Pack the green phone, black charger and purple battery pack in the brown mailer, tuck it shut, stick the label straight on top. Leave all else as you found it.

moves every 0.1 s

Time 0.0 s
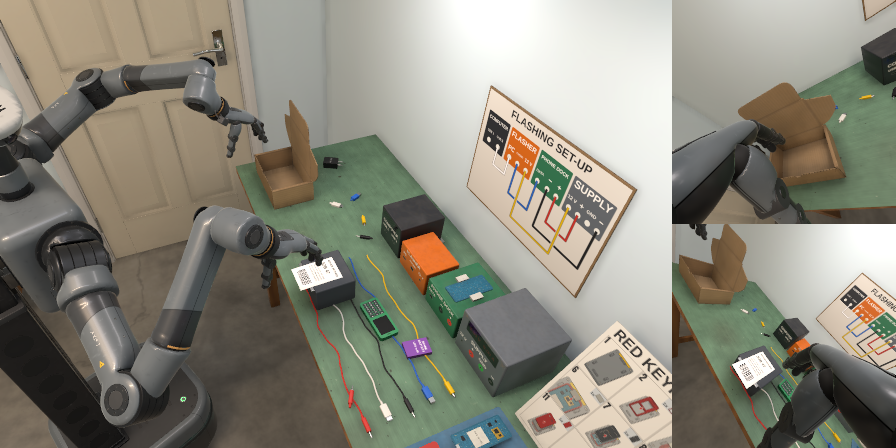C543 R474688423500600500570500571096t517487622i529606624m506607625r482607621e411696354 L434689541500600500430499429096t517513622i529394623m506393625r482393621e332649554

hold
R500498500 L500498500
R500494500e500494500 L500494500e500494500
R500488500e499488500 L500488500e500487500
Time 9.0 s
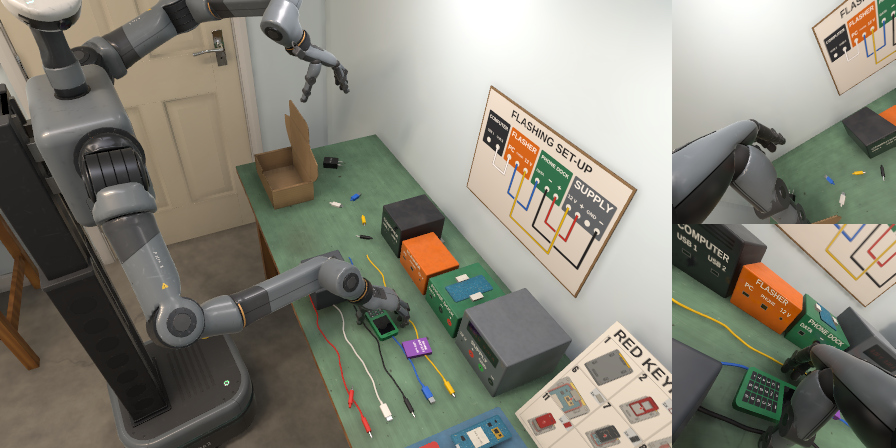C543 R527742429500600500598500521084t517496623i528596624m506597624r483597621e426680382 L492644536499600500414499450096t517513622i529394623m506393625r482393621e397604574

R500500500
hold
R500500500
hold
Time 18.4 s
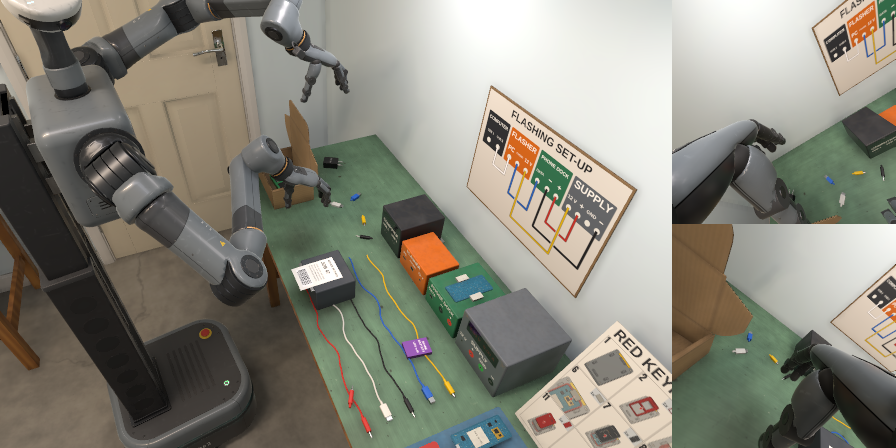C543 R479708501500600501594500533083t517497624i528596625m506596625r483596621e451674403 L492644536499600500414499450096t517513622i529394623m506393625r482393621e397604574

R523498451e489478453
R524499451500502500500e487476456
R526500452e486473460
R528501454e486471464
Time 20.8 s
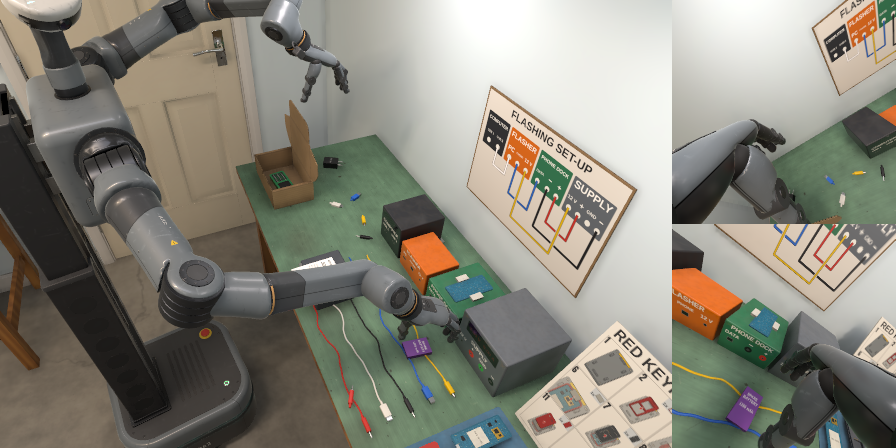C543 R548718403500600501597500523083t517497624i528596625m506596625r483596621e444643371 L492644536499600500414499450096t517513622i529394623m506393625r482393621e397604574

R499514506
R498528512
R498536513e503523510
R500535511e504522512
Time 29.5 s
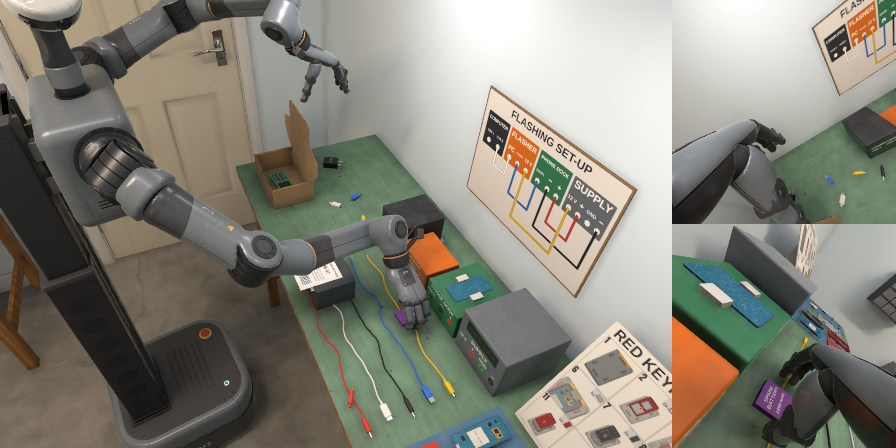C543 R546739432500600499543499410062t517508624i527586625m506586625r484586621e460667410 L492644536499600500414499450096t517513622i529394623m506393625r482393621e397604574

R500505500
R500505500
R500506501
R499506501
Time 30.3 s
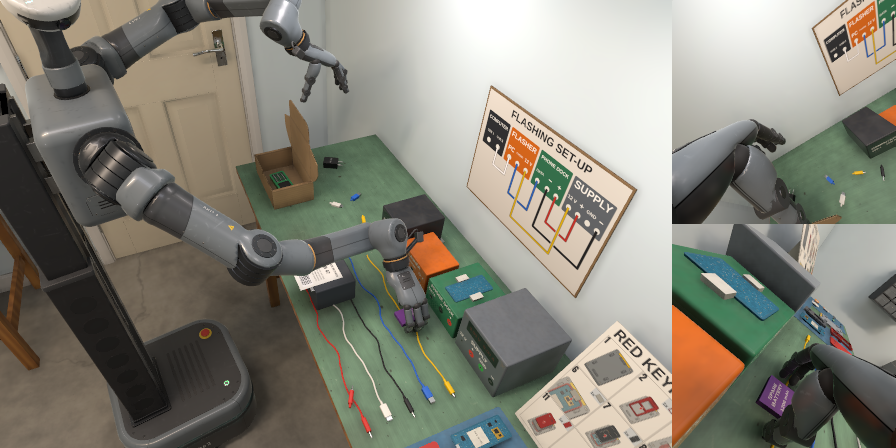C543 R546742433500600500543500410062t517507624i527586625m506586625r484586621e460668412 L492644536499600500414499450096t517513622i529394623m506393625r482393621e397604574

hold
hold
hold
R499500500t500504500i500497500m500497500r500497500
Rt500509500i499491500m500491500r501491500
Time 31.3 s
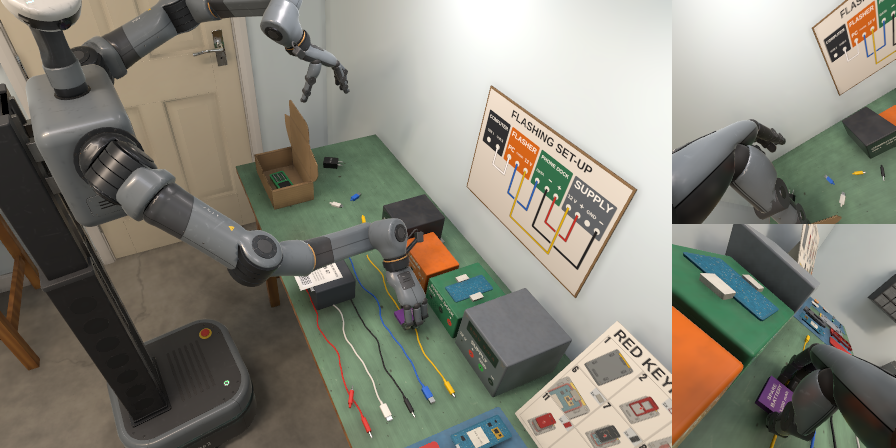C543 R546742432500600499543499410040t517517624i526573625m506573625r485572621e460668411 L492644536499600500414499450096t517513622i529394623m506393625r482393621e397604574

Rt501515497i499491498m500495498r500497499
Rt502526494i499488497m500493498r500496499
Rt502526494i499487497
Rt502527493i499485496m500491498r500497499
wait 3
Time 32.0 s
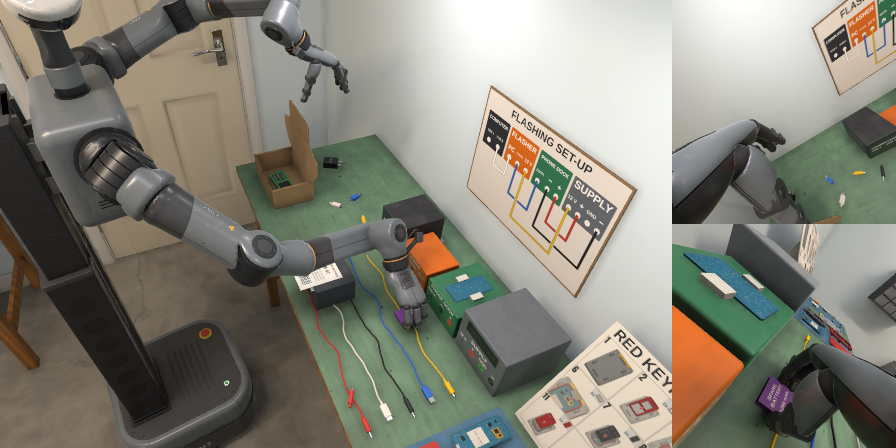C543 R546742432500600499543499410036t517519623i526572624m506572624r485572621e460668411 L492644536499600500414499450096t517513622i529394623m506393625r482393621e397604574

R500497500
R500483500t502525494i499486497m500492498
R499467500
R494457504500499500500
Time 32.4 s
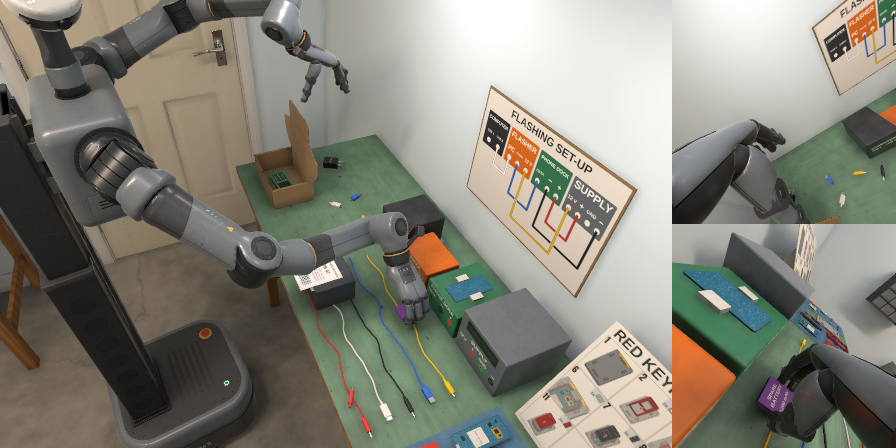C543 R546735433500600499543499410036t517519623i526572625m506572625r485572621e460666408 L492644536499600500414499450096t517513622i529394623m506393625r482393621e397604574

R488456511500497500500t502524494
R477467523500492500500t502523495i499487497r500498500e497492481
R468482533500488501500m500493498e494497484
R462491538500486501500t502522495e493502489
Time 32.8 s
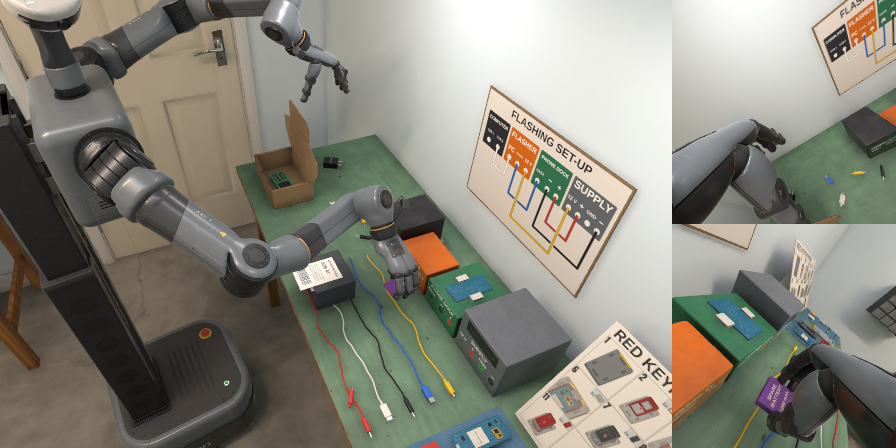C543 R539721440501600500550499414037t517519623i526572625m506572625r485572621e459663400 L492644536499600500414499450096t517513622i529394623m506393625r482393621e397604574

R462493539500486500500r500497499e494504493
R461495539500487501500e496505498
R461495539500487501500e497506501
R461495539500486501500e498506504
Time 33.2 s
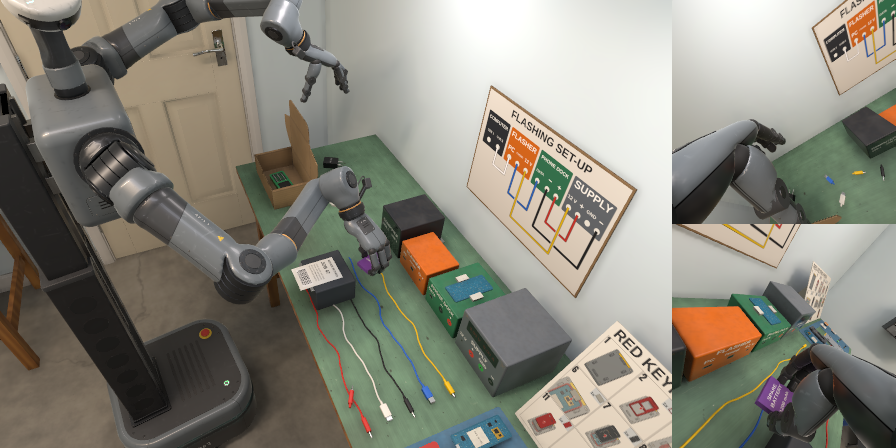C543 R521718458501600500569499427037t517519623i526572625m506572625r485572621e457665398 L492644536499600500414499450096t517513622i529394623m506393625r482393621e397604574

R461495539500486501500e499507507
R462495539500486501500e500507510
R462495540500486500500e501507512
R462494539500486500500e502507515
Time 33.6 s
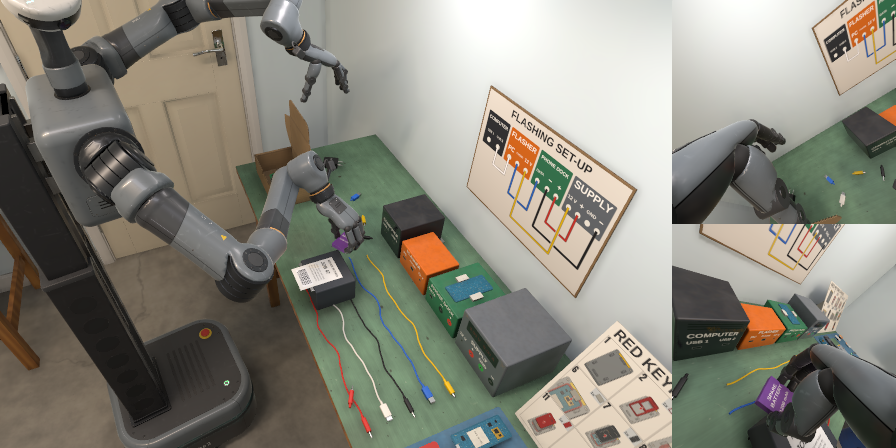C543 R506716473501600499581499441037t517519623i526572625m506572625r485572621e457668402 L492644536499600500414499450096t517513622i529394623m506393625r482393621e397604574

R461494539501486501500e502508517
R462494539500487501500e502508520
R462494538500487500500e503507524
R463494540500486500500e503507526
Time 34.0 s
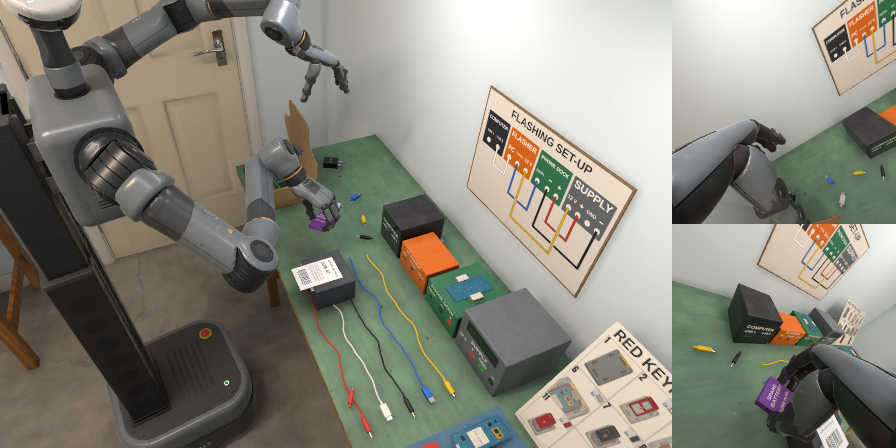C543 R487712492501600500592499461037t517519623i526572625m506572625r485572621e458671411 L492644536499600500414499450096t517513622i529394623m506393625r482393621e397604574

R464495541500486501500e502507529
R467496543500486501500e502505532
R470498545500486500500e502503535
R473500547500486500500e501501538
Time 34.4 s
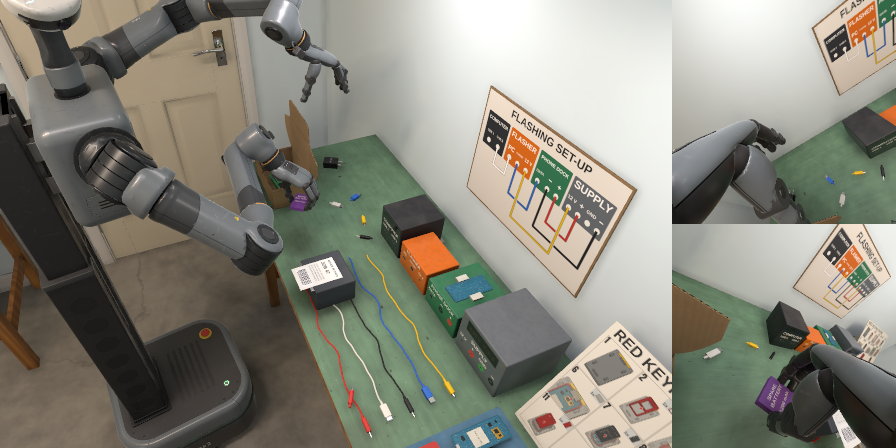C543 R474711508500600500598499479037t517519623i526572625m506572625r485572621e459673426 L492644536499600500414499450096t517513622i529394623m506393625r482393621e397604574

R476500549501487500500e500499539
R479501550501487501500e498497540
R481502550500487501500e497495539
R482502551500486500500e495494539
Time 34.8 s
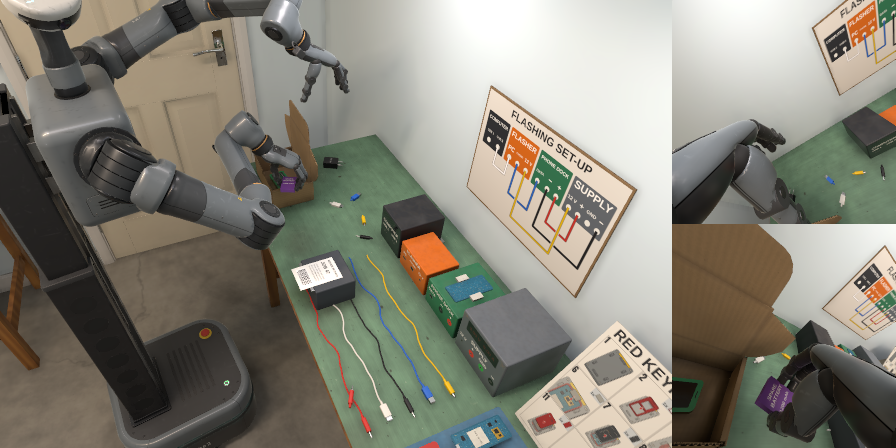C543 R463711532500600499600500501037t517519623i526572625m506572625r485572621e458672443 L492644536499600500414499450096t517513622i529394623m506393625r482393621e397604574

R482502552501486500500e493493539
R482503551501487500500e491491538
R483502551501487500500e489489537
R483502551501487500500e486489536
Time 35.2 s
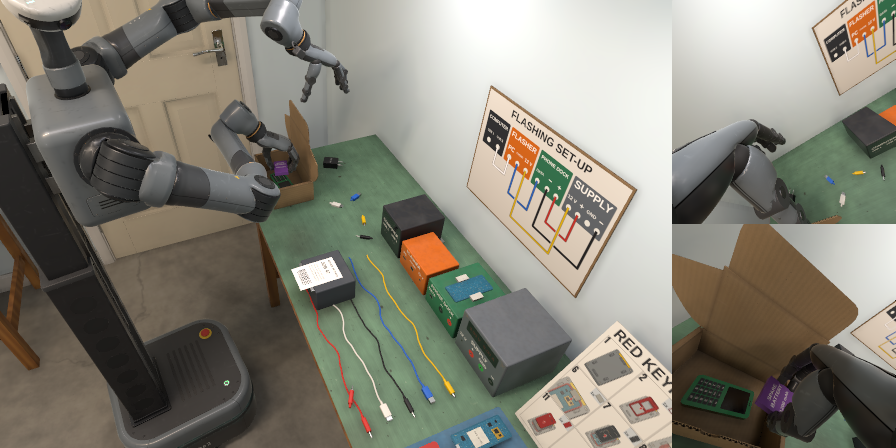C543 R455713554501600499598500522037t517519623i526572625m506572625r485572621e454668461 L492644536499600500414499450096t517513622i529394623m506393625r482393621e397604574

R483502549501487500500e484489534
R485502541501489500500e485490528
R490501531501492500500e488491521
R495500516501495501500
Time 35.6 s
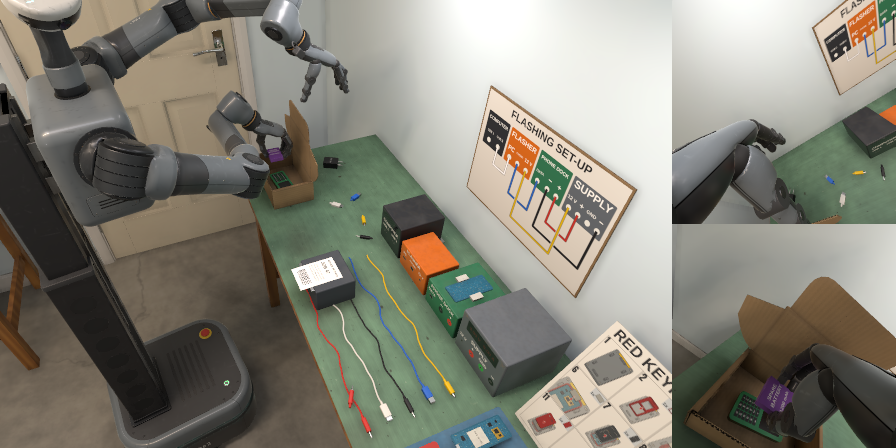C543 R449713571501600499593499536037t517519623i526572625m506572625r485572621e447663474 L492644536499600500414499450096t517513622i529394623m506393625r482393621e397604574

R499500504
hold
hold
hold
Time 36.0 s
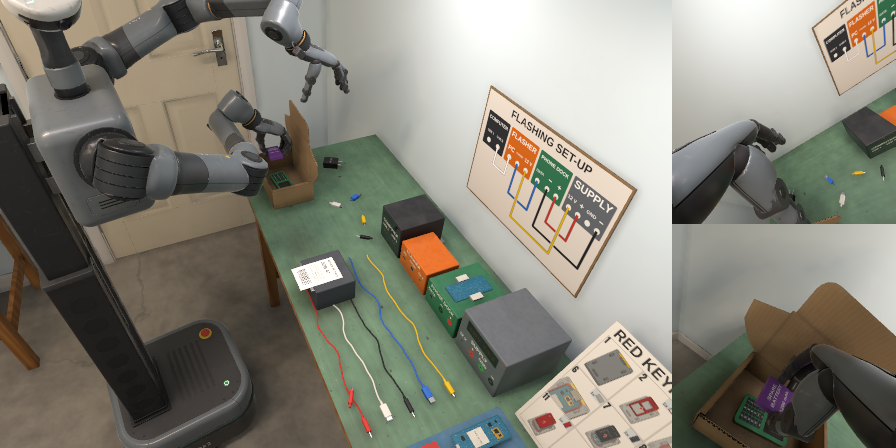C543 R448714573500600500592500539037t517519623i526572625m506572625r485572621e447663474 L492644536499600500414499450096t517513622i529394623m506393625r482393621e397604574

hold
R505512502
R508524503
R507533502
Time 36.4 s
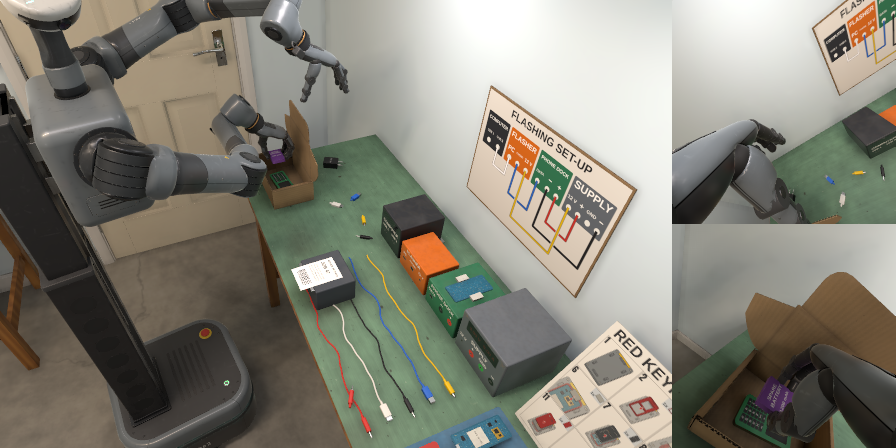C543 R449719574500600500592500539037t517519623i526572625m506572625r485572621e445664475 L492644536499600500414499450096t517513622i529394623m506393625r482393621e397604574

R503537501
R500533501t503523495r500498500e494503503
R500524500e499496504
R501518500e500494504
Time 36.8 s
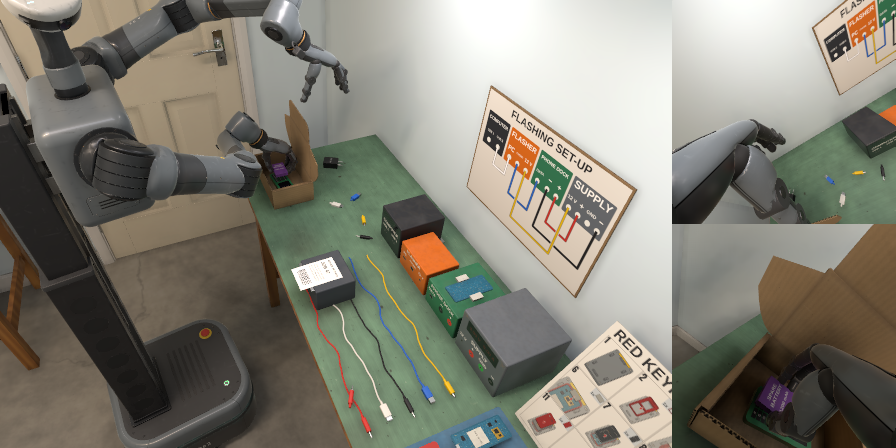C543 R450733574500600500592500539037t517519624i526572625m506572625r485572621e442665476 L492644536499600500414499450096t517513622i529394623m506393625r482393621e397604574

R500516500t501518496i499490498m500494498e500494505
R500509500t500506499i500497499m500498499r500499500e501494504
Rt500499500i500501500m500501500r500501500e503494502
Rt500499500i500501500m500501500r500502500
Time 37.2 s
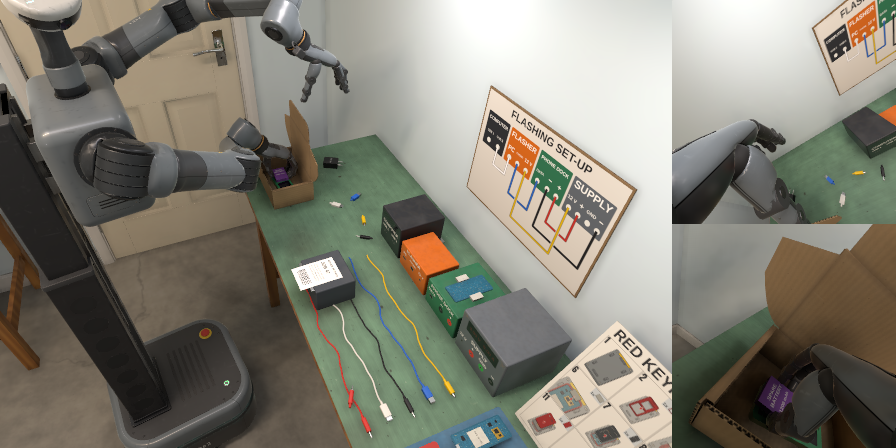C543 R450737574500600500592500539039t517518624i526573625m506573624r485572621e443663478 L492644536499600500414499450096t517513622i529394623m506393625r482393621e397604574

Rt500499500i500502500m500502500r500503500
Rt500498500i500502500m500503500r500503500
Rt500495500i501506500m500506500r499506500
Rt500494500i501507500m500507500r499507500
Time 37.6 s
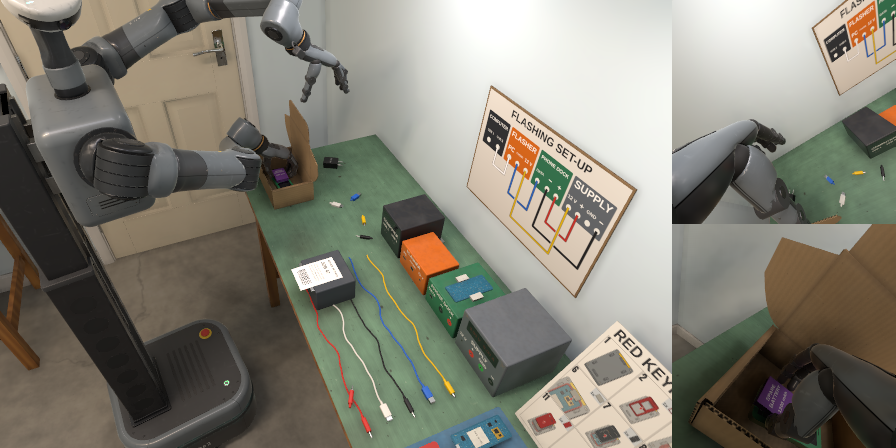C543 R450737574500600500592500539045t517515624i526576625m506576625r485576621e443663478 L492644536499600500414499450096t517513622i529394623m506393625r482393621e397604574

Rt500497500
hold
hold
hold
R500483500
